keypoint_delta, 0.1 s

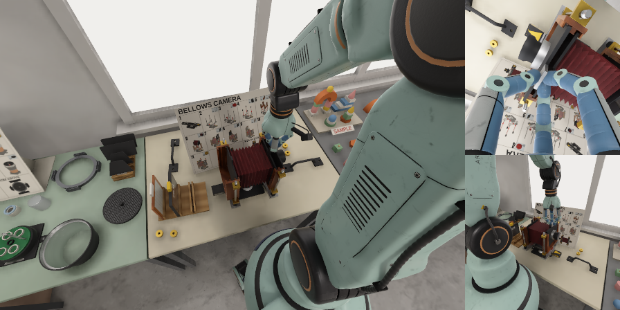R 139 502 382, 8 100 2, -97 8 -25, 1, tips 0 -11 146, 7 5 144, -4 5 145. Base. Camera 771, 0 83 56, 100 0 0

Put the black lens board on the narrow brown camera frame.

R500507499504500503496501501t500515492i485491490m516489488 B500500500
